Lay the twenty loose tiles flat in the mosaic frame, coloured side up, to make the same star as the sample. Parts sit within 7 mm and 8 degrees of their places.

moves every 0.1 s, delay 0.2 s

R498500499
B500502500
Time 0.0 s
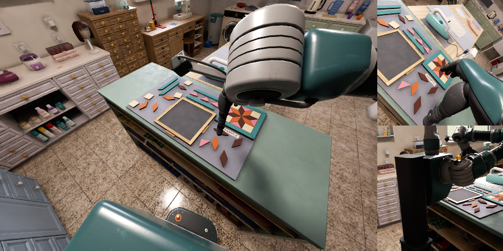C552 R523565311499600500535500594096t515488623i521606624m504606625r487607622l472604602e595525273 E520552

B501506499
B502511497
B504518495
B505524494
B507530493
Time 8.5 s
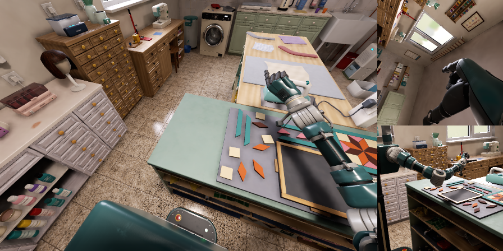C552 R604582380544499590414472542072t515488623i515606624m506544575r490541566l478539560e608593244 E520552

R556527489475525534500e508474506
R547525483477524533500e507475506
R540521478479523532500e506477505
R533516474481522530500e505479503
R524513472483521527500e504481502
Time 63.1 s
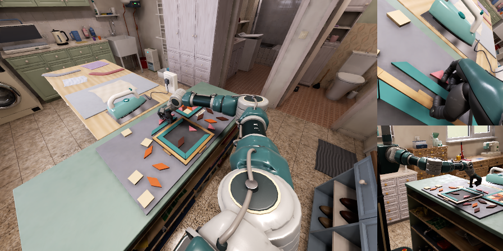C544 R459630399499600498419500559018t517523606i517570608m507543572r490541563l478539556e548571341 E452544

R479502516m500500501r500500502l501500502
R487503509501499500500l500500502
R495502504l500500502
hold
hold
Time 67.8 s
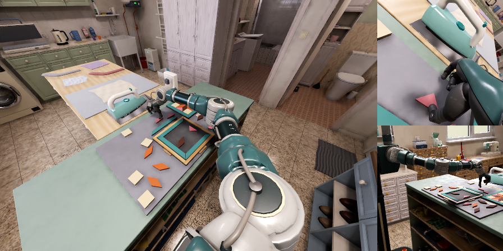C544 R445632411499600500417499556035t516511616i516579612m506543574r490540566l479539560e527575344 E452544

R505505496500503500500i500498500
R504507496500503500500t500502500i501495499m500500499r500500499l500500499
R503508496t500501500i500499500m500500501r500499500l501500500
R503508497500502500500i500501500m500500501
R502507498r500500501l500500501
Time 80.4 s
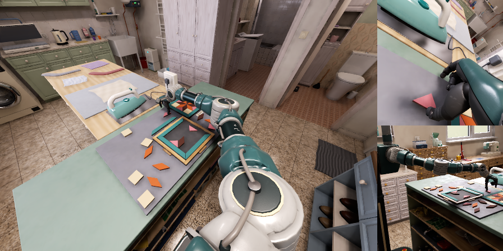C544 R458631428492599510435487575047t516504624i515589624m506544574r490540566l479539560e532575344 E452544

R500499498495500495500t500502498i500497496
R500499497490500491500t500506492i500492487
R499499495492500493500t500511484i501489484
R502501494t500510486i501491489
R505502493500501500500t500505492i501497496
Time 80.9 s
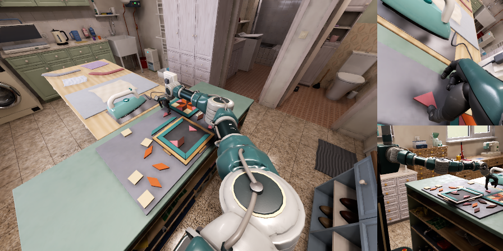C544 R458632427500600500434500575035t516511616i515580612m506544574r490540566l479539560e525574344 E452544

R506504492t500503497i500498499
R503506492t500499500e503500501
R502507494t500502499i500496499m500500499r500500499l500500499
R501506495500501500500i500499500m499500500r500500499l500501500
R502507496r501500500l500500501
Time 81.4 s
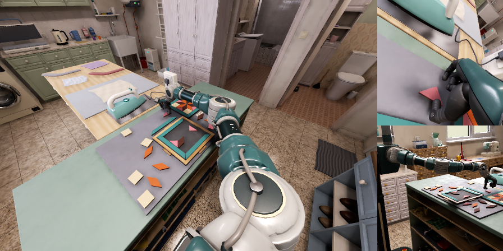C544 R459634425500600500435500576027t516517607i516574607m506544574r490540566l479539559e529574344 E452544

R501506497r500500501l500500501
R500505497i500501500m501500500
R500504497m501500500
hold
R500500498
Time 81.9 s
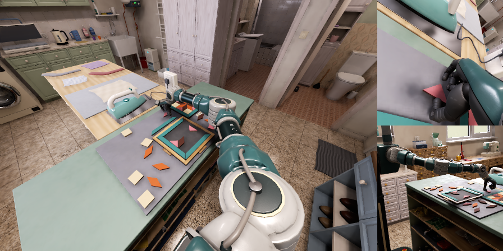C544 R460638424500600500435500576025t516519607i516575608m506544574r490540566l478539560e529575344 E452544

hold
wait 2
R501503498t501505500i501495500
R501506499
R501505499i501495500
Ri500495500
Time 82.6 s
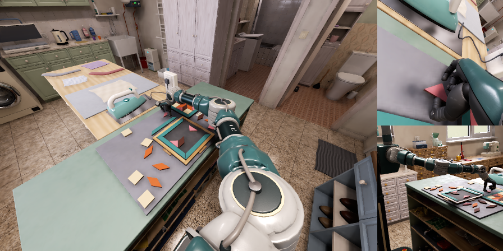C544 R460639424500600500435500576021t516521607i517572608m506544574r490540566l478539560e529576344 E452544

hold
Rt500498500i500499500
Rt500501499i501498499m500500499r500500498l501500498
R500499498t500505498i501496498m500500497r500500497l501500497
Rt500506498r500500497
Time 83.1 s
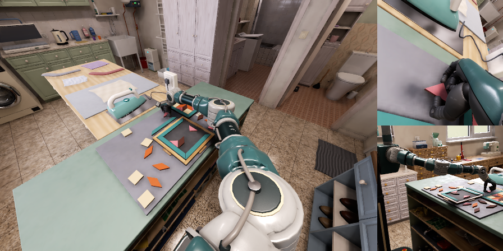C544 R460640424500600500435500576018t517522607i517567608m506544574r490540566l479539560e529576344 E452544

Rt500506498i500494498m500500497r500500497l501500497
Ri501493498m500500497r500500497
R500497497t500506499m500500497r500500497l501500498
R502492495m500500497r500500497l500500498
R505487492m500500497l500500498
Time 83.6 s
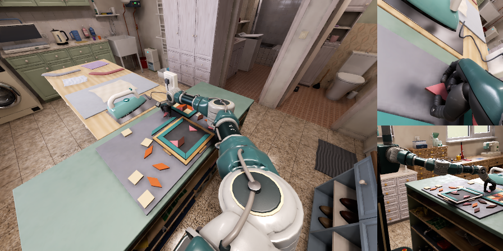C544 R460640424500600500435500576016t517525606i517567608m507544569r490540561l479539555e529576344 E452544

R512483483500499500500m500500497r500501497l500500498
R518482472
R526484461500498500500m500500497l500501498
R531486455500497500500
R533490452500496500500m500501498r500501499l500501499
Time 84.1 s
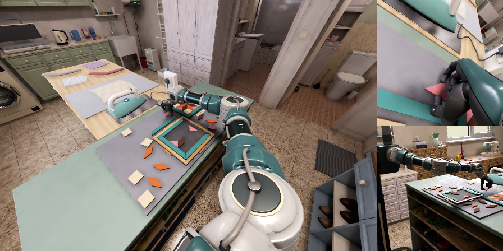C544 R465634416500600500435500576016t517525607i518567608m507544565r490540558l479539553e540573343 E452544

R533493451499496500500
R533496450499496500500
R533497450499497500500r499501499l500501499
R534499450499497500500
R534500451499496500500
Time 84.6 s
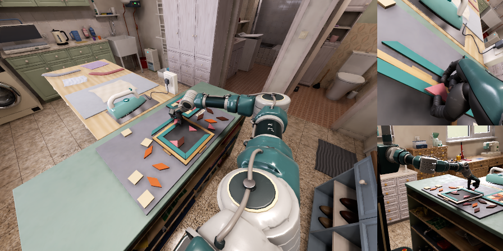C544 R483630390500600501430499571016t517525607i518567608m507545563r490541557l478541551e570562332 E452544

R534502451499496500500
R533503452499496500500e530479471
R529505457499497500500e524483473
R522505465
R516508475
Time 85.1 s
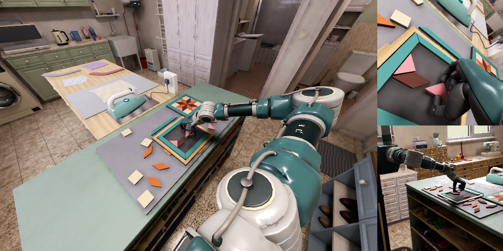C544 R499631367500600501426499567016t517525607i518567608m507545563r490542556l478541551e586551317 E452544

R509507485499499500500
R503505493
hold
hold
hold
